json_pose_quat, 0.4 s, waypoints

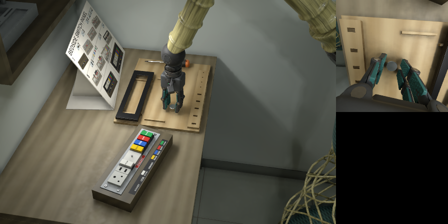R 573 -515 820, 0 0 -100, 71 -70 0, 39. Base. Camera 1052 649 1868, -28 -70 -65, -93 36 0
{"arm": {"position": [0.573, -0.515, 0.820], "rotation": [0.000, 0.923, 0.385, -0.002], "gripper": 0.039}, "base": [0.000, 0.000, 0.000]}

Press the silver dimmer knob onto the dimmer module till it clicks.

{"arm": {"position": [0.573, -0.516, 0.821], "gripper": 0.000}}
